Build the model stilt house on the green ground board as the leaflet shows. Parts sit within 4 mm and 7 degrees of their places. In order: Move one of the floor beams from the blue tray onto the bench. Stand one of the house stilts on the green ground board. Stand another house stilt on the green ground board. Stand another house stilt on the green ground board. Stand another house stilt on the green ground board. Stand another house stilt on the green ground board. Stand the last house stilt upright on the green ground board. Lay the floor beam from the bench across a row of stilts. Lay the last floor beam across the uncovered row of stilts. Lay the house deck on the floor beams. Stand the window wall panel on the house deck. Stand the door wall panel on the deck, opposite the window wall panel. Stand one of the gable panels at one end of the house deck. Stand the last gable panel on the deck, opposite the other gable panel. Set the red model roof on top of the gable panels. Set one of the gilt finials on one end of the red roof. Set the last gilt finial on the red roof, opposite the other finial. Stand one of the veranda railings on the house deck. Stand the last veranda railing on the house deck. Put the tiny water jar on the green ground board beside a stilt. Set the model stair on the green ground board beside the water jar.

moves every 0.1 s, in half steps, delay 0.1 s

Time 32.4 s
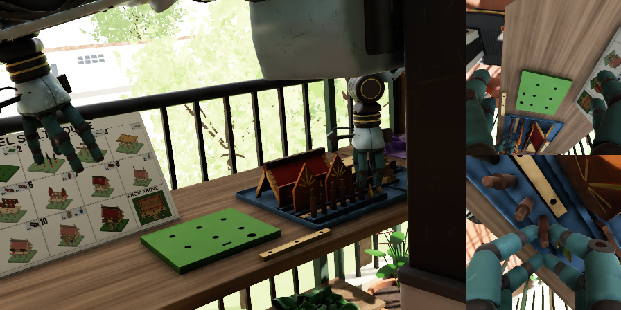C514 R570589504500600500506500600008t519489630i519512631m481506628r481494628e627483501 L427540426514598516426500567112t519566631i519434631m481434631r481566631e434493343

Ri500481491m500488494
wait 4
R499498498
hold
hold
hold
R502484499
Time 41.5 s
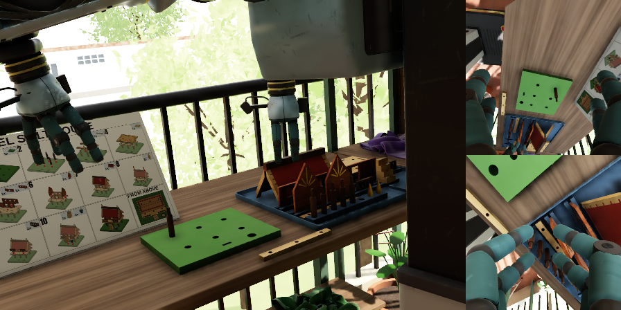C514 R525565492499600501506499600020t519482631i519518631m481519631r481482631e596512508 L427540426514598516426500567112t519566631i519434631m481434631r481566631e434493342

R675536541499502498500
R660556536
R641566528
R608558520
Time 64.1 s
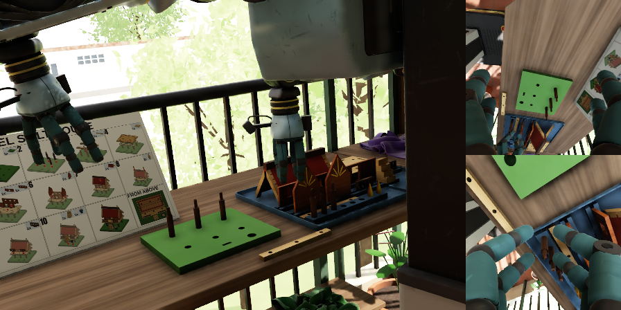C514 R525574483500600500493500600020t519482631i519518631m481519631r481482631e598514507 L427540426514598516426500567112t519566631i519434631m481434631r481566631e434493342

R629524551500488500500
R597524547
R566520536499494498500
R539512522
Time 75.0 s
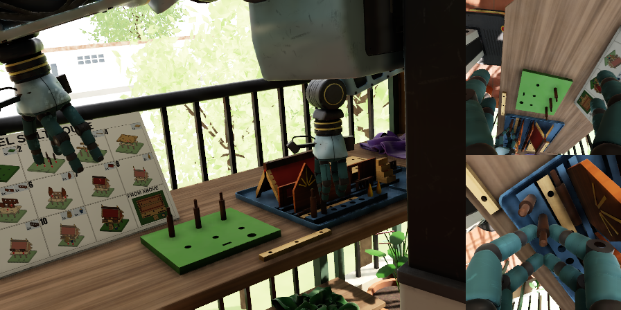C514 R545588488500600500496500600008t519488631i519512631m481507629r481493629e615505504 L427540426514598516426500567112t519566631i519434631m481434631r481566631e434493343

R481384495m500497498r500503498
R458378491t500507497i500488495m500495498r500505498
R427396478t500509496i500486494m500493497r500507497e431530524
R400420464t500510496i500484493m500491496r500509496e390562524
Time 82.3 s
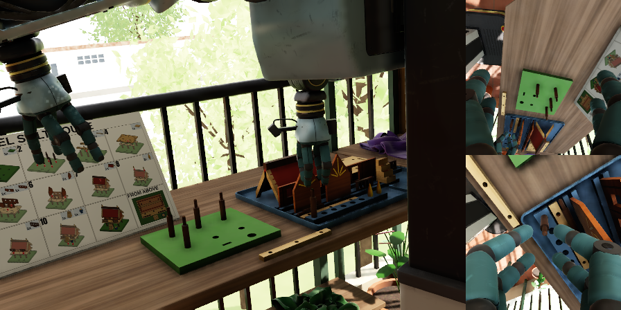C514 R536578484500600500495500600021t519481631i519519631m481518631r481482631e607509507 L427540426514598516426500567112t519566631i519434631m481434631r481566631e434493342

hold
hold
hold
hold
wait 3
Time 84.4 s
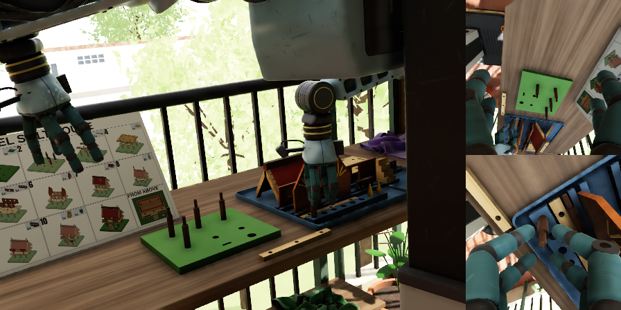C514 R538589484500600500496500600015t519485631i519516631m481515631r481484631e608511504 L427540426514598516426500567112t519566631i519434631m481434631r481566631e434493342

Ri500496500r500504500
Rt500499500i500499500
Rt500504498i500492497m500495498r500504498
Rt500509496i500485493m500488494r500511495
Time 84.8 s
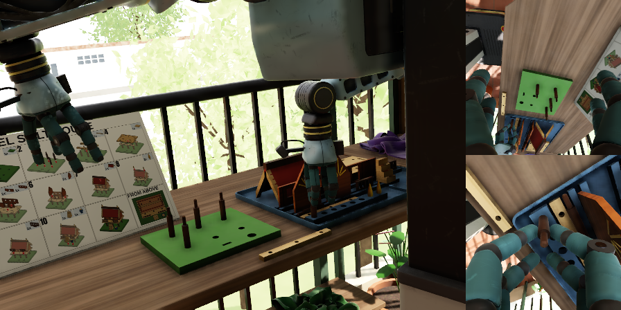C514 R538589484500600500496500600010t519487631i519514632m481511631r481488631e608511504 L427540426514598516426500567112t519566631i519434631m481434631r481566631e434493342

Rt500514494i500480490m500483491r500516492
Rm500487493
Ri500481491m500488494
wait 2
R502488499
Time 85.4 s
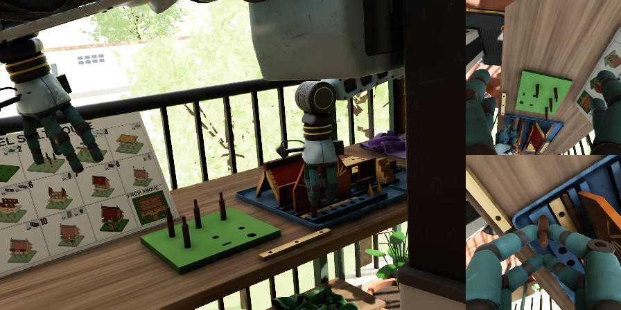C514 R538589484500600500496500600007t519488630i519512631m481505628r481494628e608511504 L427540426514598516426500567112t519566631i519434631m481434631r481566631e434493342

R500474500
R490454498
R475442492
R449450485
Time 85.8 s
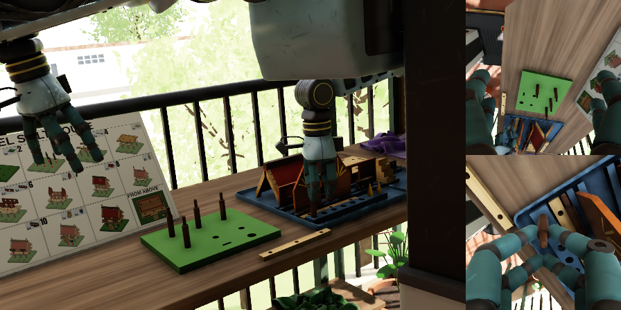C514 R538586484500600500496500600007t519488630i519512631m481505628r481494628e609510505 L427540426514598516426500567112t519566631i519434631m481434631r481566631e434493342

R421464477e423538507
R389482470e388556503
R366490464500498500500
R349494459
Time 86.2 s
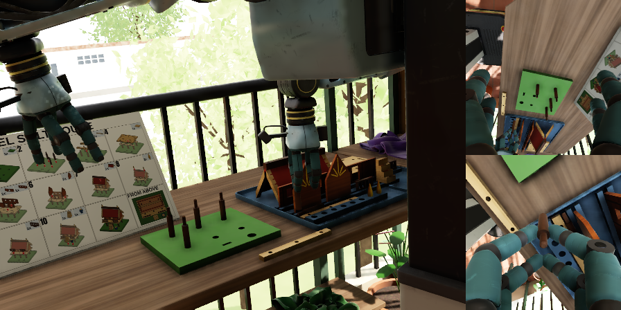C514 R527580481500600499496501600007t519488630i519512631m481505628r481494628e599515506 L427540426514598516426500567112t519566631i519434631m481434631r481566631e434493343

R342496457
R345498458
R355500460
R378510466
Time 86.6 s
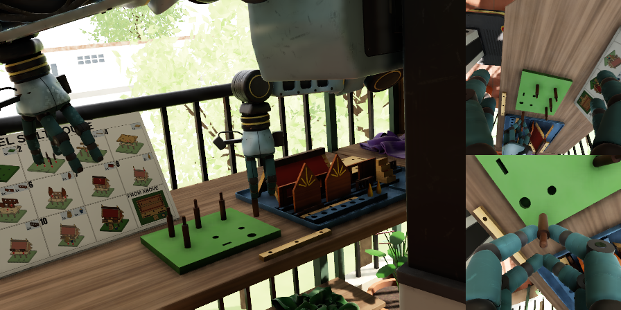C514 R503580476501600499496501600007t519488630i519512631m481505628r481494628e575523502 L427541426514598516426500567112t519566631i519434631m481434631r481566631e434493342

R403522471500498503500
R435528481
R463528490e465500483
R485520497
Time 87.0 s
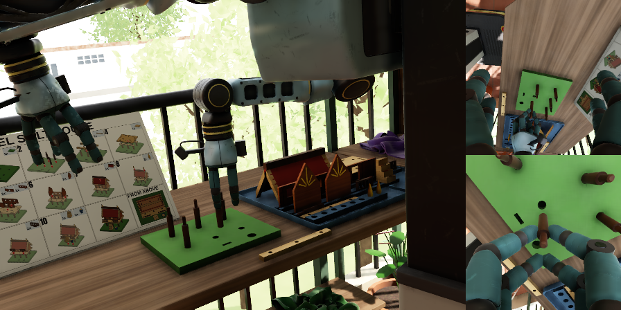C514 R486582471501600499495501600007t519488630i519512631m481505628r481494628e558525496 L427541426514598516426500567112t519566631i519434631m481434631r481566631e434493342

hold
hold
hold
hold
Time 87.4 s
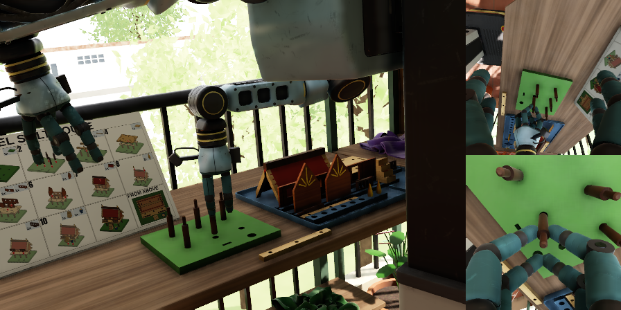C514 R483585470500600499495501600007t519488630i519512631m481505628r481494628e556525495 L427540426514598516426500567112t519566631i519434631m481434631r481566631e434493342

R502500499
hold
R504502499503500500500
R504506499
R504508499
R504510499
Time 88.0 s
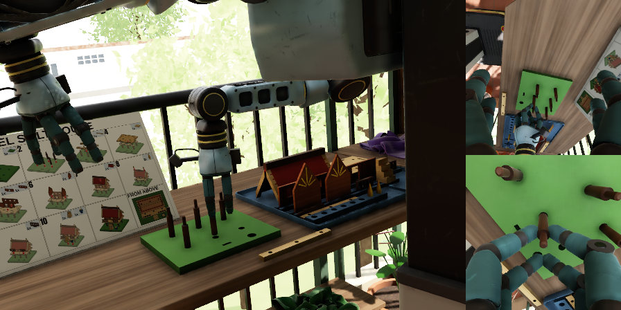C514 R484585470500600500495500600007t519488630i519512631m481505628r481494628e556525495 L427541426514598516426500567112t519566631i519434631m481434631r481566631e434493342

R503510500
R503512500
R503512500
R503512500
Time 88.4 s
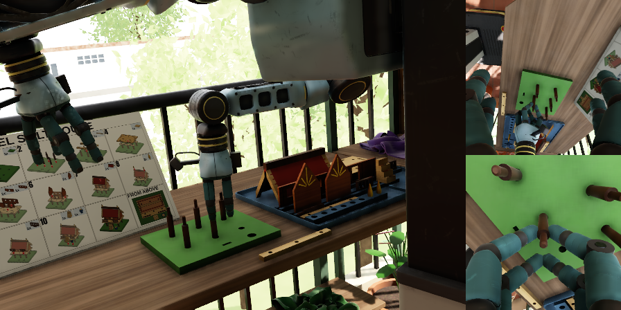C514 R484587470500600500495500600007t519488630i519512631m481505628r481494628e556526494 L427541426514598516426500567112t519566631i519434631m481434631r481566631e434493342

R502512499
R502512499
R504512499
R504508499
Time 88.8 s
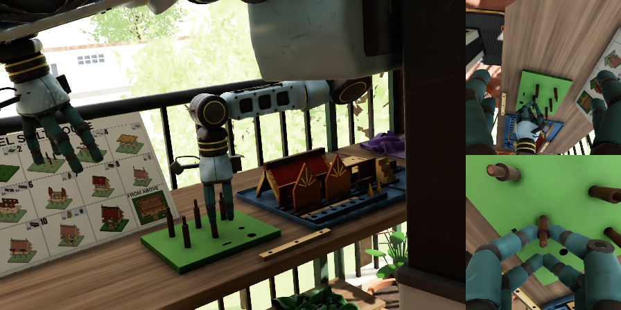C514 R483589470500600501495499600007t519488630i519512631m481505628r481494628e556526494 L427541426514598516426500567112t519566631i519434631m481434631r481566631e434493342

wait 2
Rt500509496i500485494m500491496r500509496
Rt500503499i500495498m500497499r500503499
Rt500499500i500501500m500501500r500499500
Rt500497500i500503500m500503500r500497500
Rt500495500i500505500m500505500r500495500
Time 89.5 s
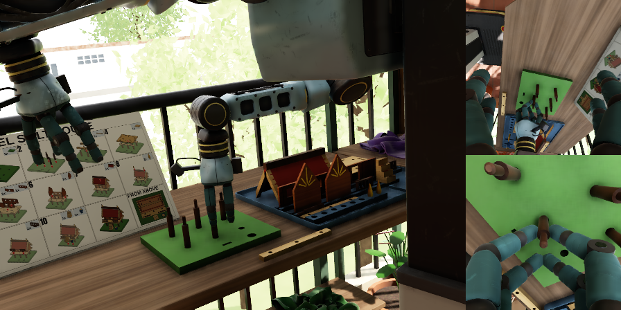C514 R484590470500600501495499600009t519488631i519513631m481506629r481493629e556527493 L427541426514598516426500567112t519566631i519434631m481434631r481566631e434493342

hold
Rm500506501r500496501
Rt500498500m500506501r500495501
R503496500i500501500m500506502r500495502
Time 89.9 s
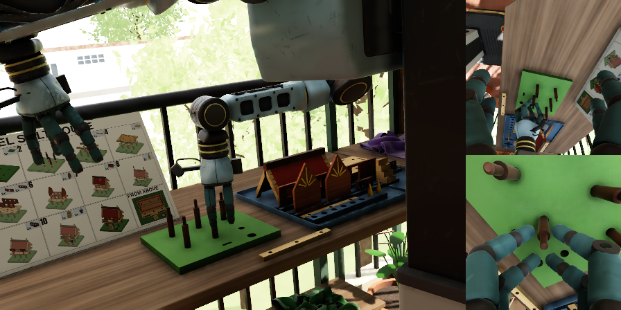C514 R484590470500600501495499600018t519483631i519517631m481511629r481488629e556527493 L427541426514598516426500567112t519566631i519434631m481434631r481566631e434493342

R503488500m500505502r500495502
R503474500m500504501
R504450502r500497501
R508430504498498501500t500494500i500506500m500508500r500492500
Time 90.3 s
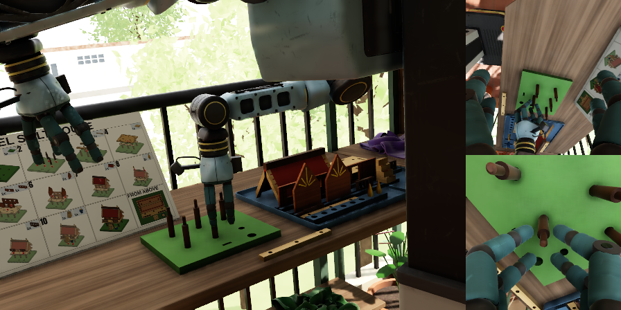C514 R484589470500600501495499600020t519482631i519518631m481517631r481483631e556526494 L427541426514598516426500567112t519566631i519434631m481434631r481566631e434493342

R523430509493490504500t500482500i500518500m500519500r500481500
R543442517487478506500t500481500i500519500m500519500r500481500
R573464528475464508500
R599482537466452510500t500494500m500507500e614474553
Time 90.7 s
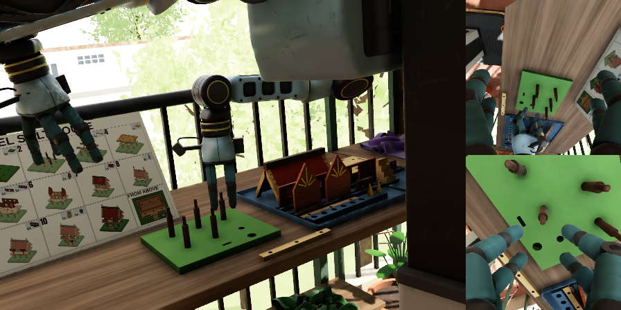C514 R486579471498600498490502600047t519468631i519531631m481531631r481469631e560524498 L427541426514598516426500567112t519566631i519434631m481434631r481566631e434493342

R623494548458440509500
R636500553453432506500
R636500553450430503500
R628500550453434500500
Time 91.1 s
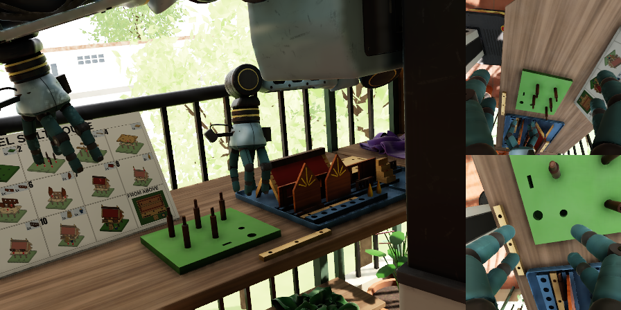C514 R503577477497597478462520590060t519462631i519538631m481537631r481463631e579520505 L427540426514598516426500567112t519566631i519434631m481434631r481566631e434493342

R606506542461446496500
R581512531469458497500
R554516520479472497500
R530516511487484497500
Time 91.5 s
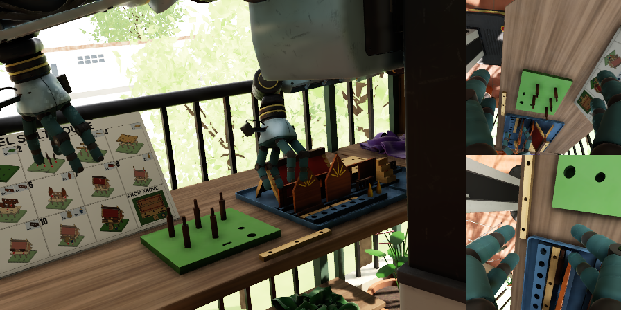C514 R520577484508590457437538568060t519462631i519538631m481537631r481462631e591515508 L427540426514598516426500567112t519566631i519434631m481434631r481566631e434493342

R517512504
R508508501
hold
hold
